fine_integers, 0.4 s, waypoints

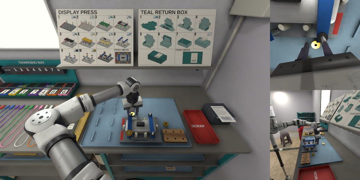R 704 15 20, 0 0 -100, -25 97 0, 42. Base. Head 0 38. Camera 256 0 562, 79 0 -62, 0 -100 0
70409,1456,2043,-3914,31160,-40,4222,0,0,0,7,6646

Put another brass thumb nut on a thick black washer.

70410,1448,1678,-3915,31171,-151,1822,-15,12,0,16,6638
